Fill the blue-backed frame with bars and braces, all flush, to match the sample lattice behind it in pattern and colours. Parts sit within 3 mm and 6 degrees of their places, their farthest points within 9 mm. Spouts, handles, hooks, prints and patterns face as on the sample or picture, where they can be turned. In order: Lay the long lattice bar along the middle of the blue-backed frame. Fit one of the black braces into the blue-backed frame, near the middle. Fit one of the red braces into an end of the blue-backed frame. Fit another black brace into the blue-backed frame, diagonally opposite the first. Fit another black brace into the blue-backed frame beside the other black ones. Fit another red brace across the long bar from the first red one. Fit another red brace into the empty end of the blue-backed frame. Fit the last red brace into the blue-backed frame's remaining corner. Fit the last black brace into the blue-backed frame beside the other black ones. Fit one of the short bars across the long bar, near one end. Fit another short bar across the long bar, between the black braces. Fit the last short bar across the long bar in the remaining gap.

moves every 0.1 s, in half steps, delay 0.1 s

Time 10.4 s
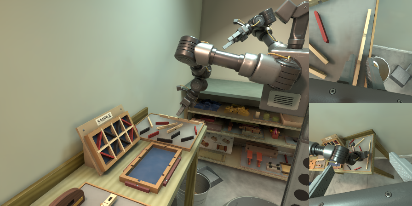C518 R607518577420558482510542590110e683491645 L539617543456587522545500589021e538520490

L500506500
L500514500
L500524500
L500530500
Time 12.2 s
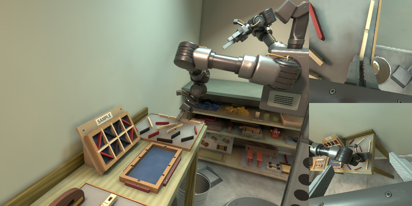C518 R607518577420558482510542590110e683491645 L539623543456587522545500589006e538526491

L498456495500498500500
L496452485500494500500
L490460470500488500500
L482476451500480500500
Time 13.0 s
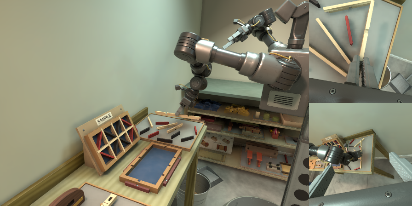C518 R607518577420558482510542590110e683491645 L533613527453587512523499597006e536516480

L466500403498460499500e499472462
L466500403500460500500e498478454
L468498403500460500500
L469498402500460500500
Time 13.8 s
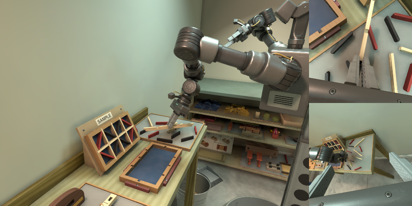C518 R607518577420558482510542590110e683491645 L519613487454587483466500594006e534513454

L469498404500460500500e505498431
L469498404500460500500
L470500403500460500500
L470500403497460501500
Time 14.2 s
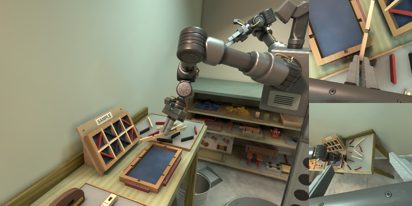C518 R607518577420558482510542590110e683491645 L513612467461588472441500580006e535514439

L470500403497460501500
L471500405500460500500
L472502408500460500500e515508443
L475508416499464502500e512518454
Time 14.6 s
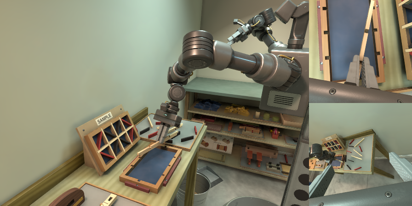C518 R607518577420558482510542590110e683491645 L507613447471588461420500560006e538516426

L479520429499470502500
L486526448500478500500
L490522466500486500500
L496514482
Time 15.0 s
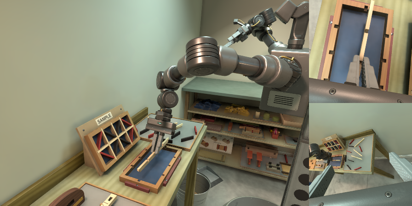C518 R607518577420558482510542590110e683491645 L503617433479588456410500543006e539521421

L498506495499498502500
L500500500
hold
hold
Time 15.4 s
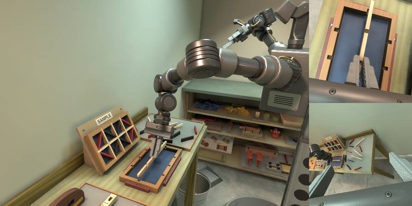C518 R607518577420558482510542590110e683491645 L503618432480587456409500541006e539522420

L501504503
L501508503501498498500
L501516503
L502520501
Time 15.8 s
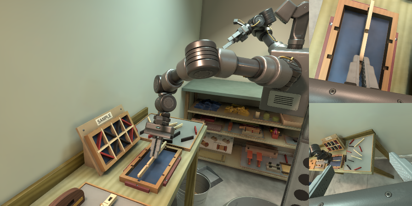C518 R607518577420558482510542590110e683491645 L503620432481588456409500541006e538523421

L503524499
L500522500
L500524500
L500526500
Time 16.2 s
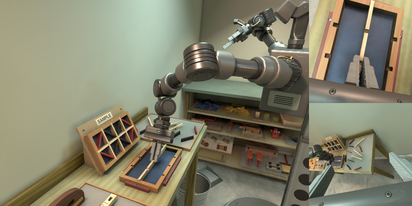C518 R607518577420558482509542590110e683491645 L503625432480588456409500541006e537525422

L500522500
L500518500
hold
hold
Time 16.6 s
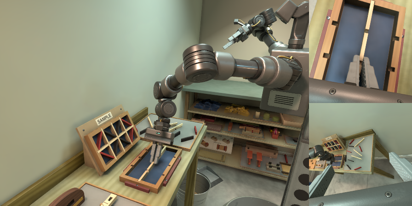C518 R608518577420557482509542590110e683491645 L503625432480587455409500541006e537526423

hold
L500510500
L500502500502500496515
L500500500
hold
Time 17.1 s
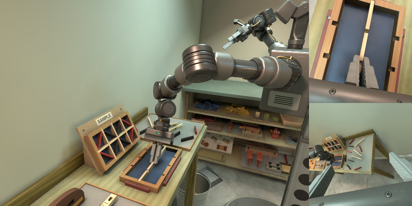C518 R607518577420558482510542590110e683491645 L503625432481587455409501541019e537526423

hold
hold
L500490500
L500480500
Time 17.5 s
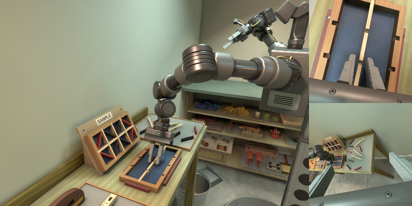C518 R607518577420558482510542590110e683491645 L503625432481587455409501541021e537526423

L502464505502502501500
L507456513
L514460529500504500500
L522472549500506500500
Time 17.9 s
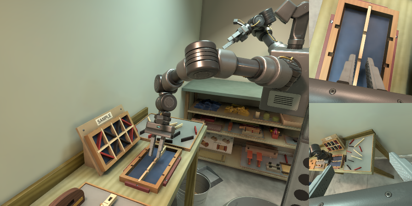C518 R607518577420558482510542590110e683491645 L505616436480588457410500543021e538521422

L532486574500510500500
L540494589500512500500
L546500601501514498500e480472593
L548500605501514498500e484466604
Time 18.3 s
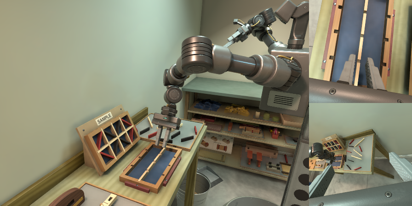C518 R607518577420558482510542590110e683491645 L512615452476588458413500550021e535518435

L549498607501516498500e489474608
L551498608501516498500e496476616
L547500604503514499500e503476611
L546504601503514499500
